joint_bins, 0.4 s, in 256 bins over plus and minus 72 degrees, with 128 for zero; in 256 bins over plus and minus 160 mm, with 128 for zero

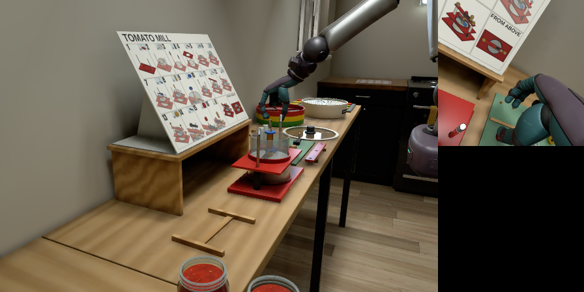R joints 33 23 43 112 -57 21 59, 551 33 165, 1 6 -100, 99 -11 0, 40, tips 15 19 125, 24 74 126, 6 74 126, -10 40 66, -22 39 60. Torso joints 708. Base. Camera 195 1102 395, 44 -85 -29, -89 -46 0

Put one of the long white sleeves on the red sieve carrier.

138 148 128 109 127 130 106 57 128 132 126 128 123 127 128 124 127 128 128 128 128 128 127 128 128 128 128
